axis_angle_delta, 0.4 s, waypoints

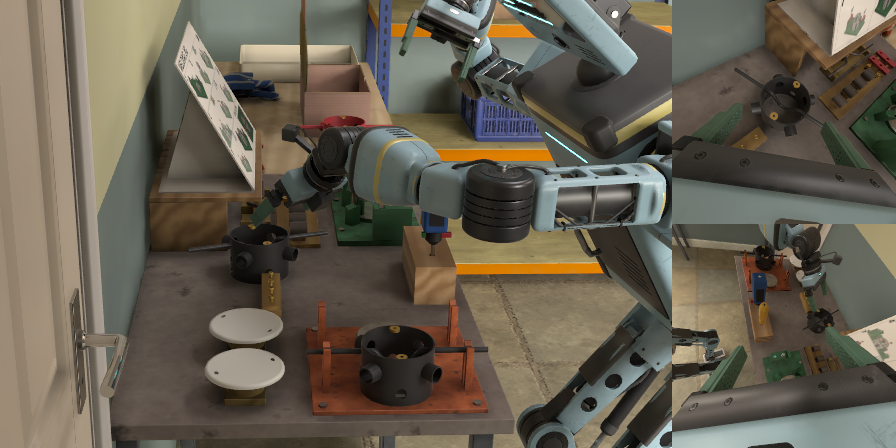R 324 -281 1171, 45 62 -64, 89 -24 40, 110. L 640 -102 961, 38 -60 -71, -85 -53 -1, 110. Camera 950 1637 1630, -21 -91 -37, -98 22 2

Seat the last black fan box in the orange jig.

left position: 2.3 -4.9 -2.0; rotation: 0.00 0.02 1.00 9.6
